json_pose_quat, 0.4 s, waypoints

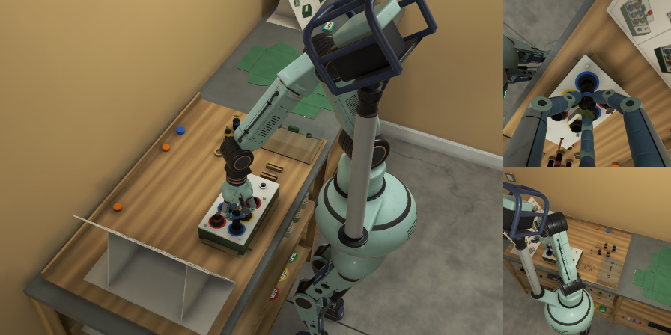R 268 304 1014, 0 0 -100, 98 21 0, 21, tips 0 -18 146, 16 9 146, -16 10 146. Base. Camera -213 1238 2313, 29 -63 -72, -90 -44 2
{"arm": {"position": [0.268, 0.304, 1.014], "rotation": [0.001, -0.627, -0.779, -0.001], "gripper": 0.021, "thumb": [0.000, -0.018, 0.146], "index": [0.016, 0.009, 0.146], "middle": [-0.016, 0.010, 0.146]}, "base": [0.000, 0.000, 0.000]}

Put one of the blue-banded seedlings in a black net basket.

{"arm": {"position": [0.268, 0.306, 0.985], "rotation": [-0.001, -0.627, -0.779, 0.004], "gripper": 0.006, "thumb": [0.000, -0.008, 0.142], "index": [0.004, 0.002, 0.140], "middle": [-0.004, 0.003, 0.140]}}
